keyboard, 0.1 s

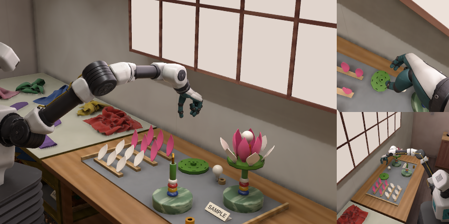R 86 661 1869, -11 99 12, 83 3 56, 42, tips 15 18 124, 23 76 125, 6 75 125, -10 40 66, -21 39 60. Base. Camera 915, 0 33 94, 100 -1 0

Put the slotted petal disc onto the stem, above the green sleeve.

> d4 f22 w1 k1 e2 l1
